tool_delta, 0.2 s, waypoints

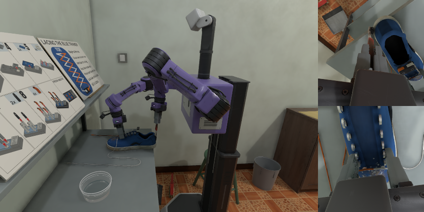R -211 485 910, 17 98 3, 14 0 -99, 48. L -1 417 962, -9 99 -6, -66 -10 -75, 9. Base. Camera 567, 1 31 95, 100 -2 0

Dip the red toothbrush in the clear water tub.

R500498505501500497490 L521513502501498551491 B500500500
